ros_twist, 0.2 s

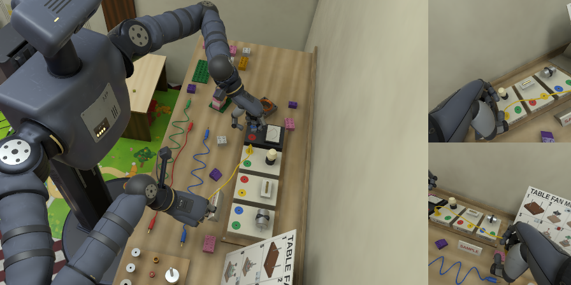R 422 -79 171, -5 34 -94, 99 14 0, 11, tips 18 27 107, 18 63 105, 7 44 75, -10 40 66, -21 39 60. L 451 217 175, 6 -25 -97, -98 -21 0, 11, tips 17 -28 106, 17 -66 108, 7 -43 74, -10 -41 66, -21 -39 59. Base. Camera 621 -490 1104, -21 55 -81, 91 41 4

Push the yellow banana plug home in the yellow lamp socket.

right_twist: {linear: {x: 0.045, y: 0.174, z: -0.033}, angular: {x: 0.17, y: 0.02, z: -0.03}}
right_gripper: {position: 0.011}
right_thumb: {thumb_x: 0.000, thumb_y: 0.000, thumb_z: 0.000}
right_index: {index_x: 0.002, index_y: 0.013, index_z: 0.003}
right_middle: {middle_x: 0.000, middle_y: 0.000, middle_z: 0.000}
right_ring: {ring_x: 0.000, ring_y: 0.000, ring_z: 0.000}
right_little: {little_x: 0.000, little_y: 0.000, little_z: 0.000}
left_twist: {linear: {x: 0.001, y: 0.009, z: -0.002}, angular: {x: 0.00, y: 0.00, z: 0.00}}
left_gripper: {position: 0.012}
left_thumb: {thumb_x: 0.000, thumb_y: 0.000, thumb_z: 0.000}
left_index: {index_x: 0.000, index_y: 0.000, index_z: 0.000}
left_middle: {middle_x: 0.000, middle_y: 0.000, middle_z: 0.000}
left_ring: {ring_x: 0.000, ring_y: 0.000, ring_z: 0.000}
left_little: {little_x: 0.000, little_y: 0.000, little_z: 0.000}
cmd_vel: {linear: {x: 0.000, y: 0.000}, angular: {z: 0.00}}
